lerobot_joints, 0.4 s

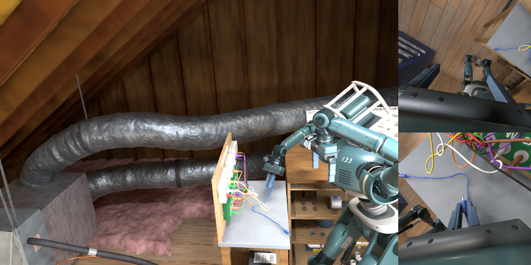R joints 94 105 -108 134 83 -45 -6, 354 -333 97, 48 33 -81, 57 -82 0, 13. L joints 160 47 -119 98 -42 110 -132, 331 250 448, 0 0 -100, 0 -100 0, 110. Torso joints 377. Base. Camera 886 1316 1038, -10 -94 -32, -98 14 -11
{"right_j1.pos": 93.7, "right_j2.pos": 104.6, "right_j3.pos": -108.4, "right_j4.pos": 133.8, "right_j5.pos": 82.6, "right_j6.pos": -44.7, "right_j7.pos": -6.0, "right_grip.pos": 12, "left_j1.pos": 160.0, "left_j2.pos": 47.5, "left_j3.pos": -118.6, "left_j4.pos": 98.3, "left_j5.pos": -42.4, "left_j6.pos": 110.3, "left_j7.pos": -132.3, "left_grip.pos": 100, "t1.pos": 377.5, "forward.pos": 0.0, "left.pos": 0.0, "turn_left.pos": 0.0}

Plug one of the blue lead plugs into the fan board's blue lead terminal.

{"right_j1.pos": 95.3, "right_j2.pos": 105.0, "right_j3.pos": -106.6, "right_j4.pos": 129.9, "right_j5.pos": 74.4, "right_j6.pos": -47.4, "right_j7.pos": 11.9, "right_grip.pos": 0, "left_j1.pos": 159.9, "left_j2.pos": 47.5, "left_j3.pos": -118.6, "left_j4.pos": 98.3, "left_j5.pos": -42.4, "left_j6.pos": 110.3, "left_j7.pos": -132.3, "left_grip.pos": 100, "t1.pos": 377.6, "forward.pos": 0.2, "left.pos": 0.0, "turn_left.pos": 0.0}
